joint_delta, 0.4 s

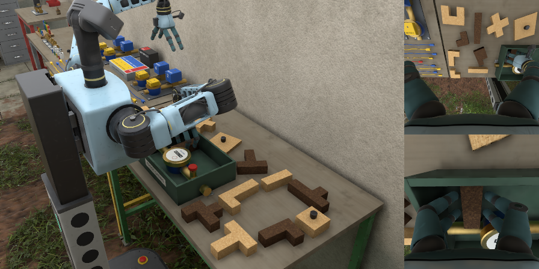R joints 98 2 -111 94 -82 69 -2, 381 61 850, -1 -1 -100, 0 -100 1, 44, tips 19 -30 131, 19 30 131, -19 30 131, -19 -30 131. L joints 148 50 -129 84 -57 103 -65, 466 329 1164, 0 0 -100, 0 -100 0, 112, tips 19 93 114, 19 -94 113, -19 -94 113, -19 94 113. Torso joints 659. Base. Camera -221 -1021 1660, 45 72 -53, 84 -55 -3

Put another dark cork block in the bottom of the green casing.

R572521554519570556487501t500500500i500500500m500500500r500500500 L500500500499500501500500t500501499i500499500m500499500r500501500 B500500500
